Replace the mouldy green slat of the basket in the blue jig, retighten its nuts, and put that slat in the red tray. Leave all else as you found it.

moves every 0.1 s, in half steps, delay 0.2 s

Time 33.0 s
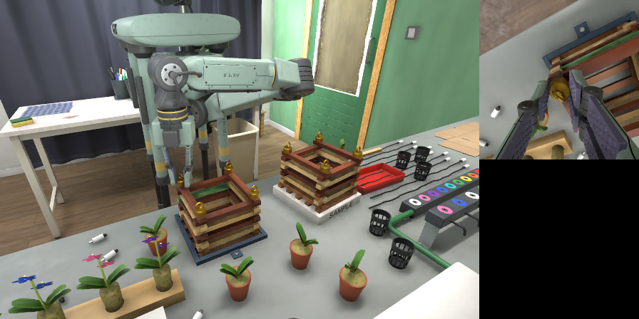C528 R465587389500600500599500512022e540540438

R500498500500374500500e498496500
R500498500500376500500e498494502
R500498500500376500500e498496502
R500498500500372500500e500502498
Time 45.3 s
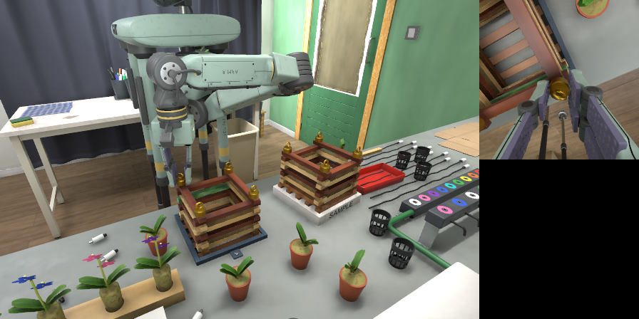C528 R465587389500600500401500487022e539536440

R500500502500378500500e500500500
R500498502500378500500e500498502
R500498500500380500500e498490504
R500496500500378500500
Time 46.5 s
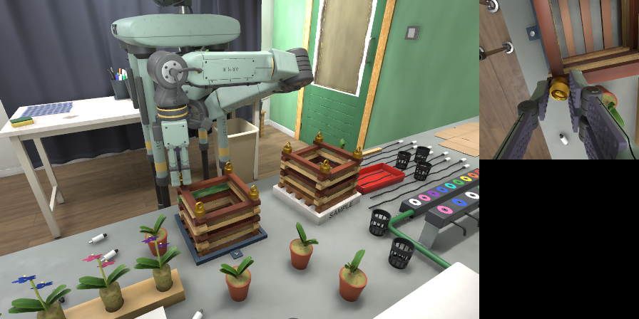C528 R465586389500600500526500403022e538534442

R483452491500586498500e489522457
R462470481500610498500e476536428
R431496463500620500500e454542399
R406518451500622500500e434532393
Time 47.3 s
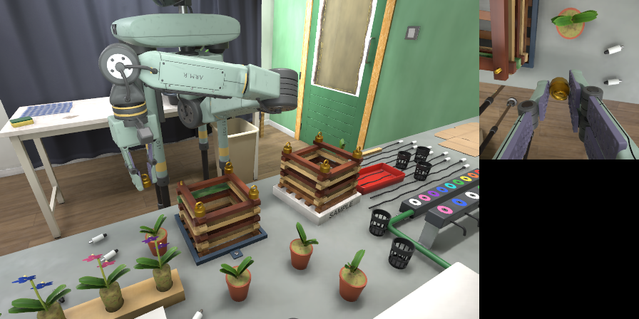C528 R444583379501600501413501450022e526543417

R477620488498602502500
R494616496498576502500
R502596500498542500500
R502566502498516500514
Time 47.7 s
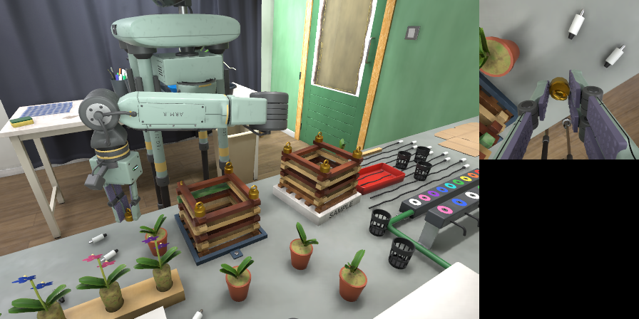C528 R436605374500600501403500525022e519553408

R500532500
hold
hold
hold
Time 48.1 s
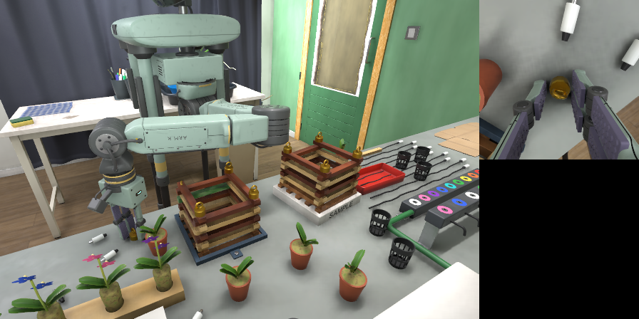C528 R436616374500600500407500537033e520561407

hold
R500476500500516500500
R500448500502534500500
R500418500500556500500
R500400500500572500500e492450505
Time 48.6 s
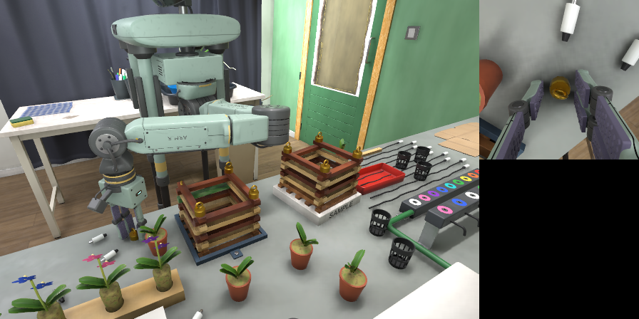C528 R436615374500600500408500540036e520560407

R500390500500580500500e489434509
R502392502500580500500e489442509
R513402507500580500500e498442520
R529410514500582500500e510458525
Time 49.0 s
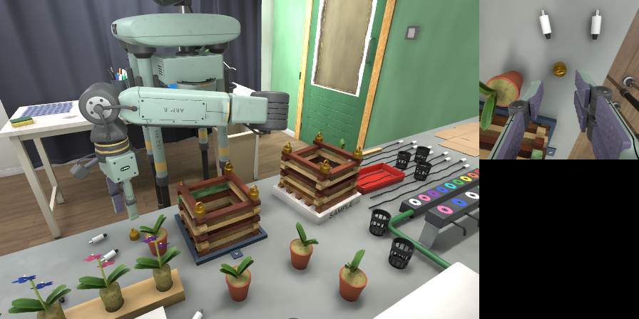C528 R436596374500600500436500577036e518551408

R556426528500582498500e536464545
R579444540500582500500e555478560
R596462549502582500500e570484579
R602476554502582500500e573498587
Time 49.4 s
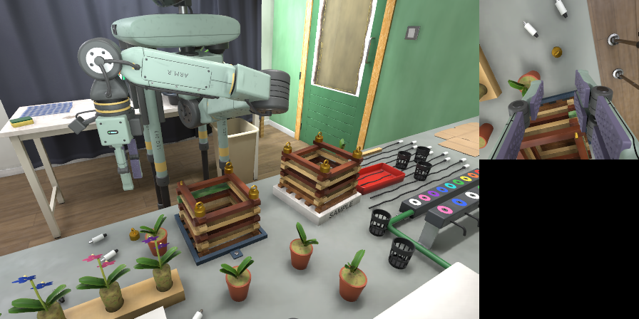C528 R441577377500600499487501599036e521542413

R604486554502582498500e574502597
R605492556500582498500e567494611
R605498556500582498500e561498618
R607502556502582500500e554498626
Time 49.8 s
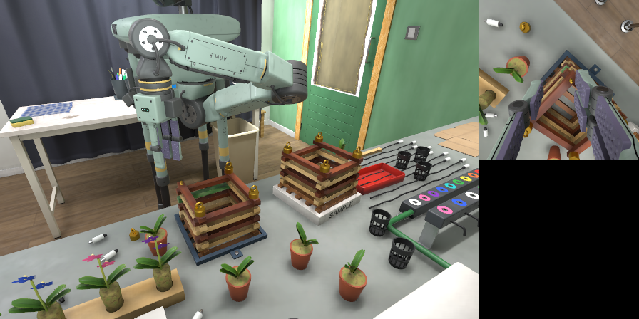C528 R461571388500600500543501590036e535540431

R602510552502582500500e542498627
R594516549502582500500e533506618
R571528539502582498500e519502597
R548538524500580498500e513514561
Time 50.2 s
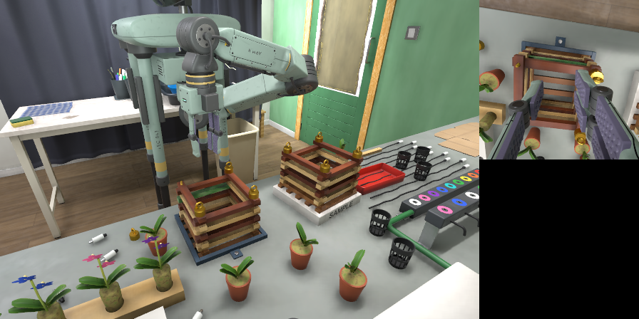C528 R482571399499600499585501552036e547540456

R523552512500566498500e509514537
R508558503500550500500e507520516
R502552500502526500500e506516506
R500540500500510500500
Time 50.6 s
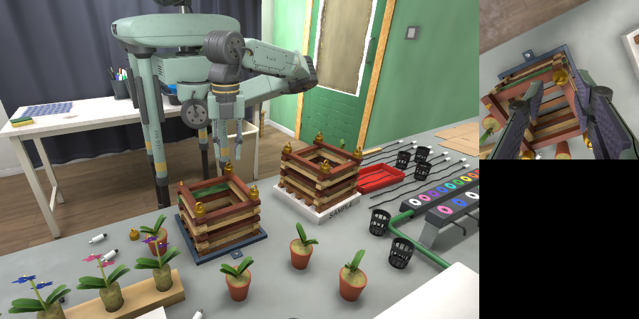C528 R493579405500600500600500501036e550543471

R500520500
hold
hold
hold
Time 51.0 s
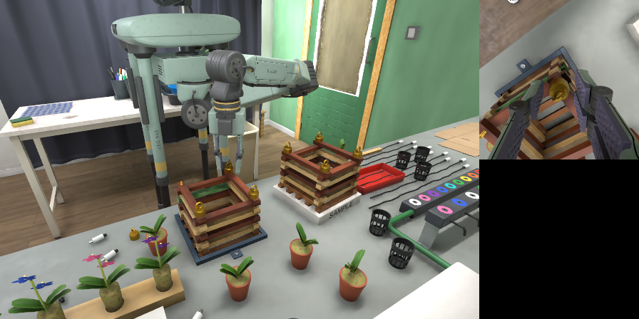C528 R494587405500600500599500489036e551546472

R500500498
R500500498500500500477
hold
hold
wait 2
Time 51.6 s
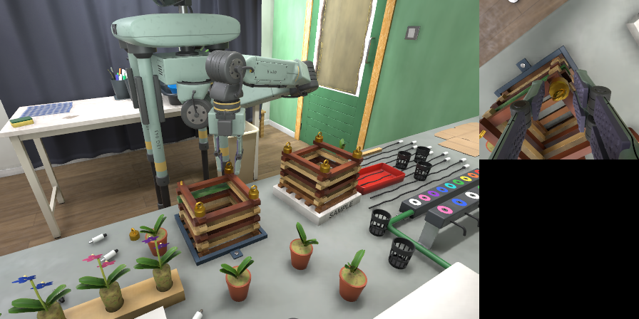C528 R493587405500600500599500489030e551546472

hold
hold
hold
R500500500500494500500
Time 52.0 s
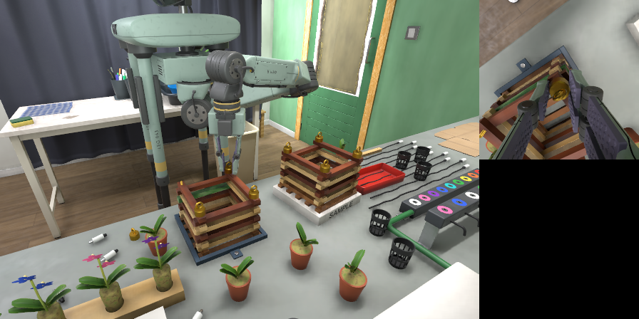C528 R493587405500600500599500489022e551546472

R500500500500456500500
R500500500500412500500
R500500500502386498500
R500500500502382498500e483456515
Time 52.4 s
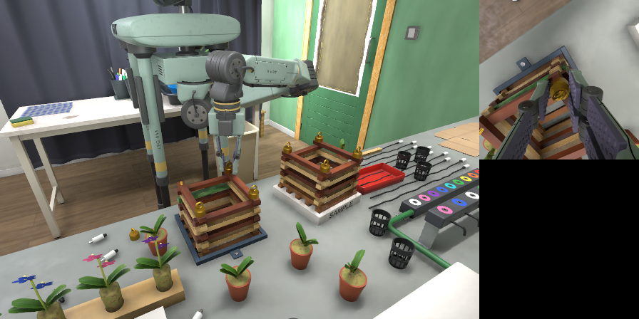C528 R493587405499600500600501499022e551544472

R500500500500382500500e494490502
R502500500500382500500e502508496
R502500500500384500500e498498500
R500500500500382500500e498496502
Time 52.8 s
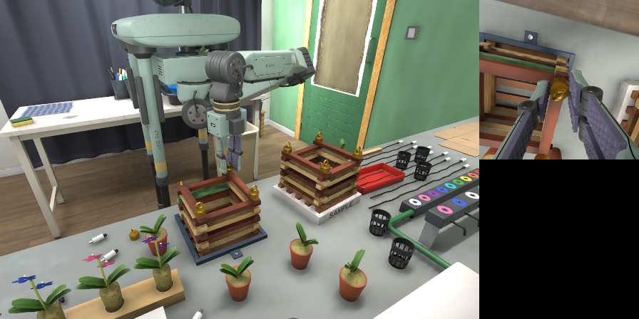C528 R493587405500600500569500572022e548537476

R500500500500384500500e498498498
R500500500500384500500e500500498
R500500500500384500500e500500498
R500500500500386500500e502506496
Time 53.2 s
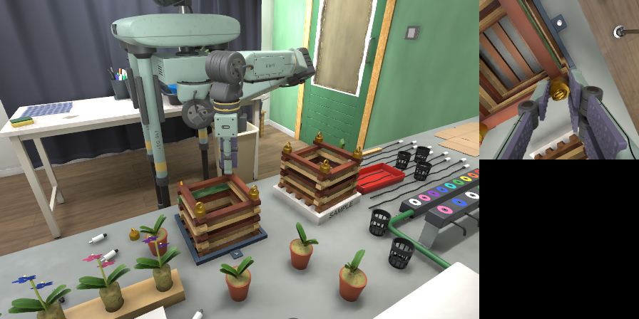C528 R493587404500600500495500600022e548537476

R500500500500384500500e498496500
R500500500500382500500e496494502
R500500500500382500500e500500500
R500500500500384500500e504508498
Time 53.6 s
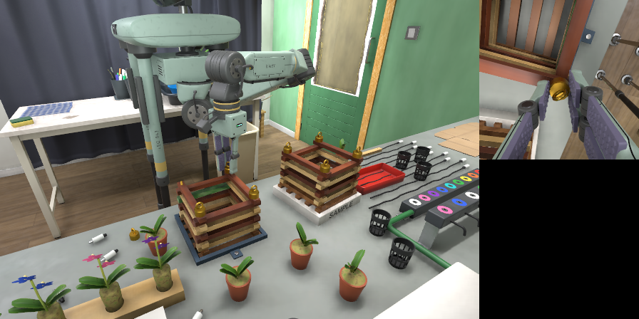C528 R494587404500600500431500572022e548537476

R500500500500384500500e498494502
R500500500500384500500e498494502
R500500500500382500500e500500500
R500500500500386500500e500500500
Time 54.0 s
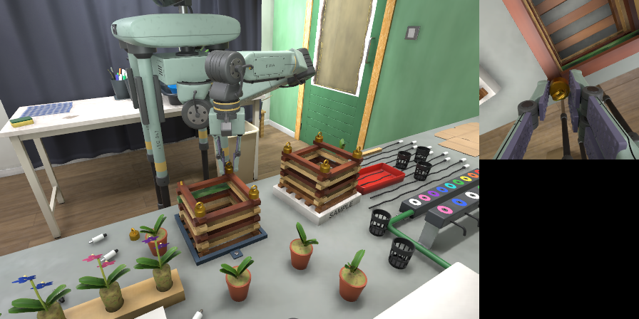C528 R494587405500600500401500489022e548537476

R500500500500384500500e500500500
R500500500500382500500e502504498
R500500500500384500500e504510496
R500500500500384500500e498494504
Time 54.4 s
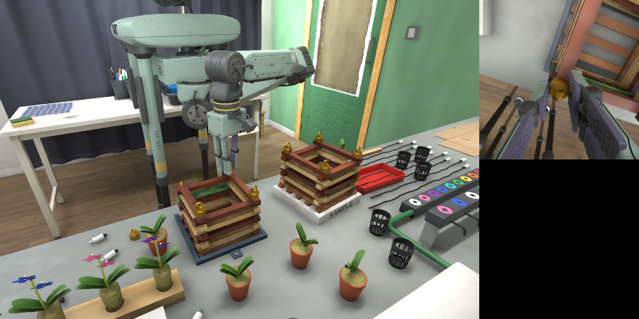C528 R494587405500600500441500419022e548536476

R500500500500382500500e491476513
R500500500500392500510e493480511
R500500500500430500500
hold
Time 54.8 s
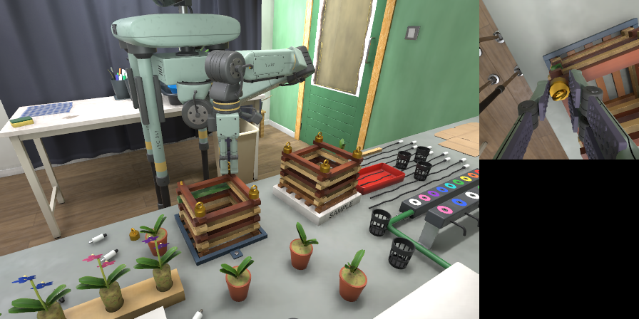C528 R493587405500600500519500402022e547535477

hold
hold
R500500500500500500500
hold
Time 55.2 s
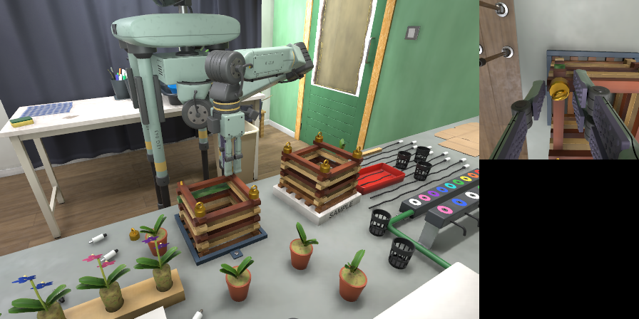C528 R493587405500600500548500412032e546533477

hold
R500500500500548500500e515534485
R500500500500596500500
R500502498500620500500
R500500500500622500500e514544479
R500500500500626500500e507522489
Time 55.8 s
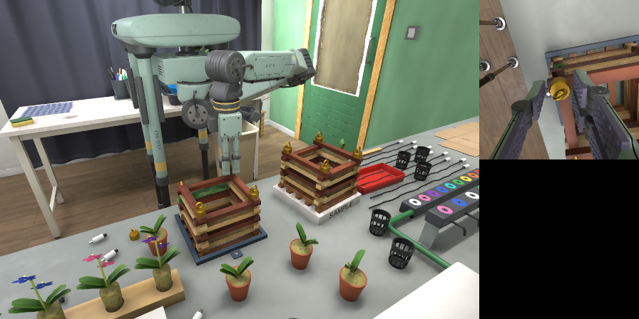C528 R493587405500600500518500402032e549539475

R500500500500626500500e504510496
R500500500500622500500e500500500
R500500500500622500500e498496502
R500500500500624500500e500502496
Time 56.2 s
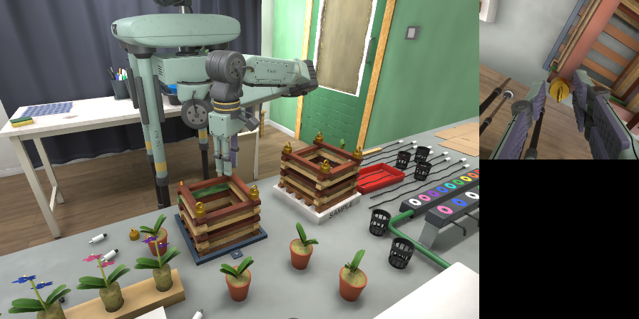C528 R494587405500600500437500423032e551545472

R500500500500626500500e502504498
R500500498500624500500e502498504
R502500500500622500500e500500500
R500500500500622500500e502504498
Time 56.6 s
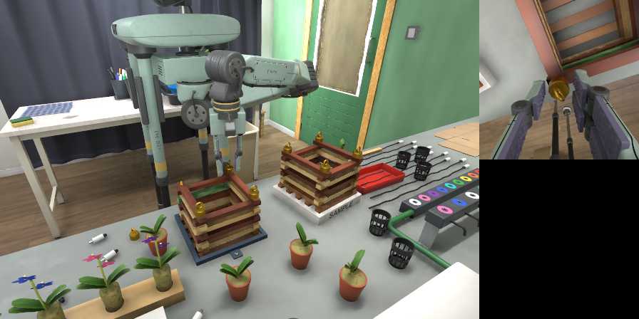C528 R493587405500600500400500499032e551546471

R500500500500626500500e500500500
R500500500500622500500e498498498
R500500500500624500500e500504496
R500500498500624500500e502502502
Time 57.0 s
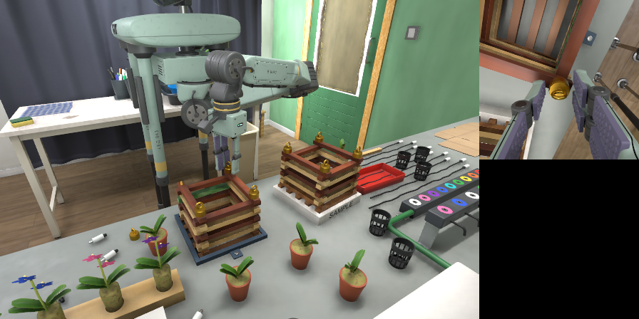C528 R494587405500600500434500575032e551546471

R500500500500626500500e496488506
R500500500500624500500e498492504
R498500500500624500500e502504498
R498500500500626500500e500502498
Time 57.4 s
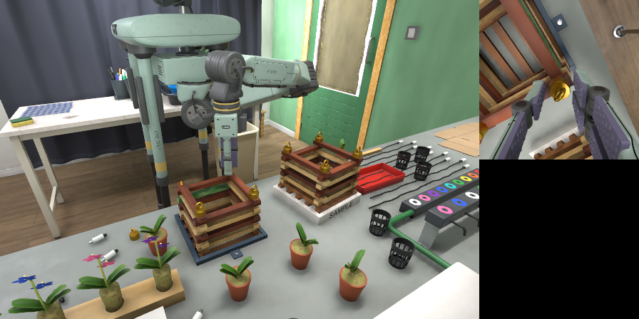C528 R494587404500600500515500599032e551545471

R500500500500624500500e498498500
R500500500500624500500e500502500
R500500500500626500500e502506498
R500500500500622500500e505522488
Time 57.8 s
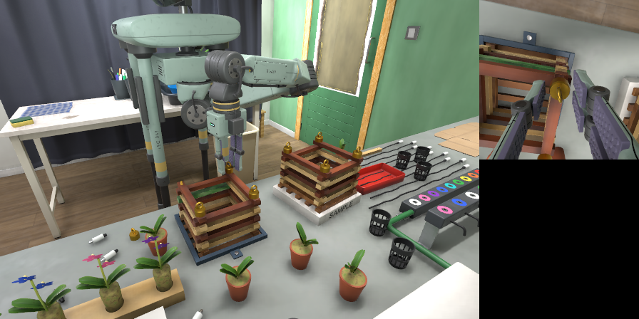C528 R493587405500600500579500562032e551545472

R500500500500616500486
R500502500500572500500
R500500500502520500500
R500498502502456500500
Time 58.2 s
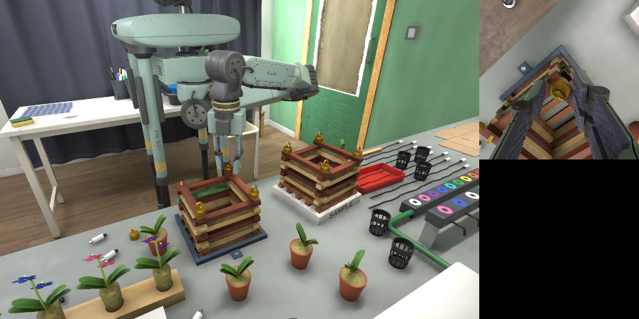C528 R493587405500600500595500470031e552550469

R500498500500408500500e488446529
R500498500500380500500
R500498500500374498500
R500498500500376500500e482450523
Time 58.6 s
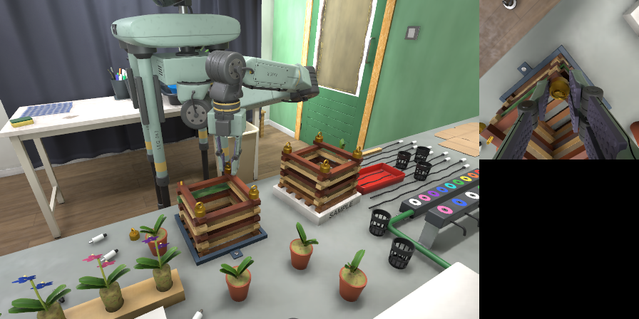C528 R493587404500600500599500488022e552547470

R500498500500374500500e487468515
R500498500500374500500e496490504
R500498500500376500500e500500498
R500498500500374500500e502504498
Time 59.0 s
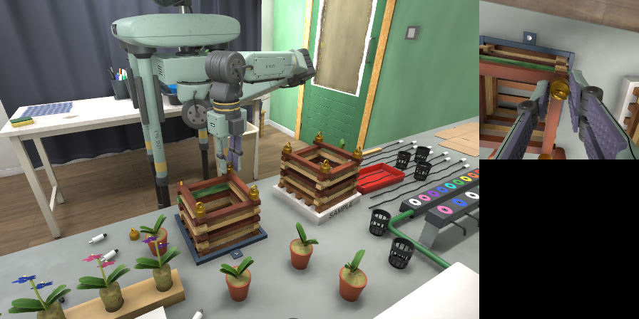C528 R493587404500600500572500570022e548537476

R500498500500372500500e498496502
R500498500500374500500e498496502
R500498500500374500500e500500500
R500498500500374500500e502504498
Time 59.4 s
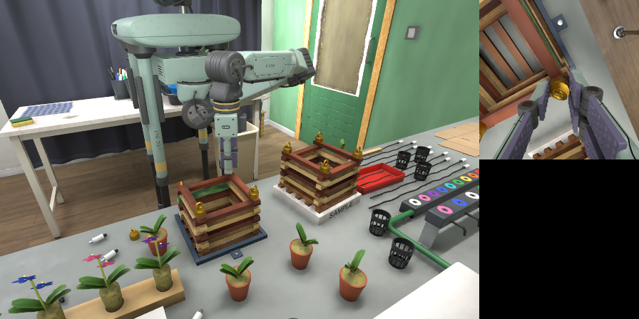C528 R493587404500600500492500600022e548537476

R500498500500374500500e504506498
R500498500500376500500e500498502
R500500500500374500500e498494504
R500500500500372500500e498496504
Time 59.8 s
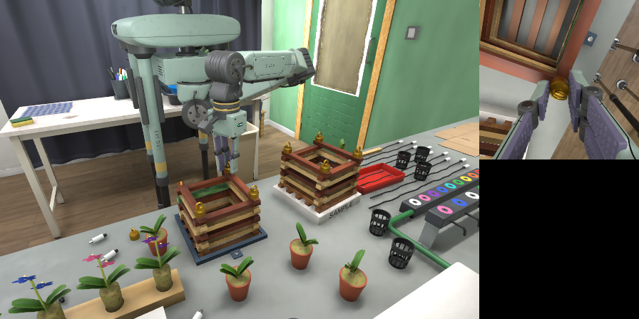C528 R493587405500600500425500566022e548537476

R500498500500372500500e504506500
R500498500500374500500e500498502
R500498500500376500500e500498502
R500498500500374500500e502502502
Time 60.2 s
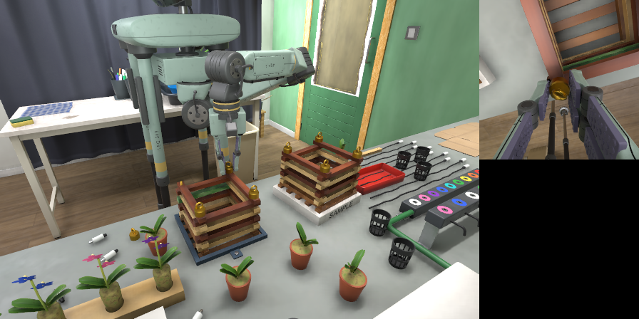C528 R493587405500600500401500483022e548537476

R500498500500374500500e502504500
R500498500500376500500e502504500
R500498500500372500500e498494504
R500498500500372500500e485466515
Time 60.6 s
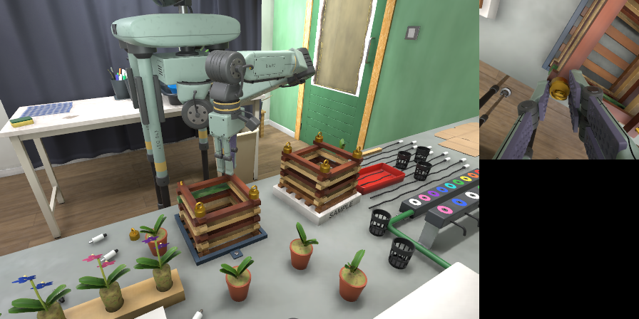C528 R493587405500600500459500409022e548537476

R500498502500384500510e487472513
R500498502500422498500e496492504
R500498500500470500500
hold
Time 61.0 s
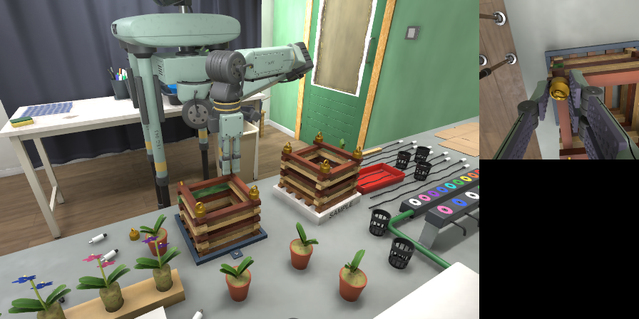C528 R493587405500600500544500410022e546533478

hold
hold
R500502500500550500500
R500500500500598500500
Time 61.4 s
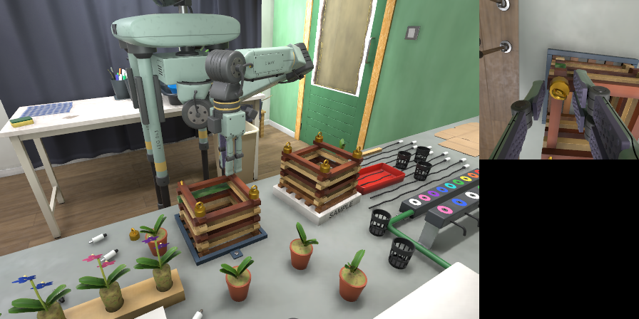C528 R493587405500600500556500417032e547533477

R500500500500622500500e525572464
R500500500500622500500e518554473
R500502500500624500500e505518490
R500500500500624500500e500502496
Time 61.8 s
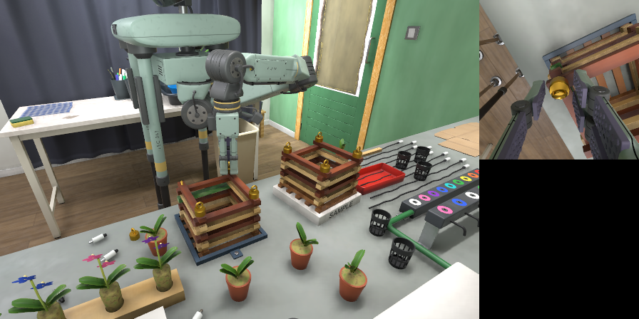C528 R493587405500600500493500400032e550542473

R500500500500624500500e500498500
R500500498500628500500e500498500
R500500500500626500500e502502498
R500500500500626500500e502506498
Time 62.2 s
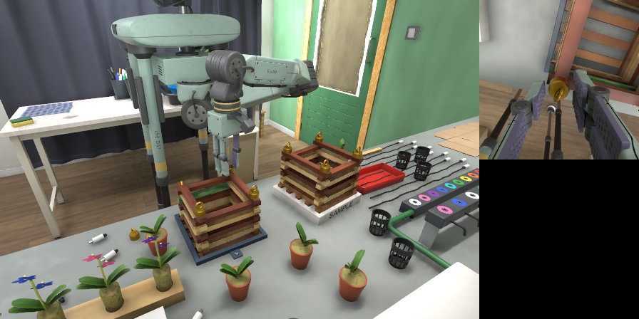C528 R494587405500600500419500441032e551545472

R500500500498624500500e500500502
R500500500498628500500e496492504
R500498500500626500500e500498502
R500500500500624500500e500502498
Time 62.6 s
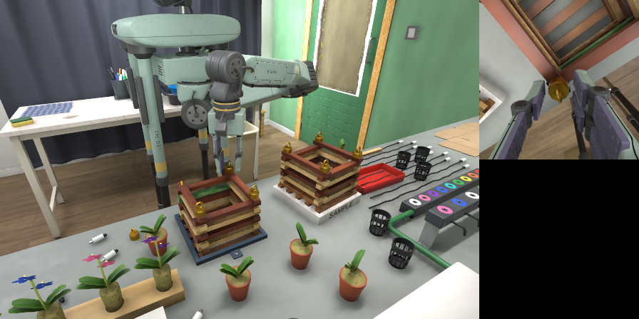C528 R493587405500600500403500526032e551546471

R500500498500624500500e500498500
R500500500500624500500e500500498
R500500500500624500500e502506498
R500500500500624500500e500502500
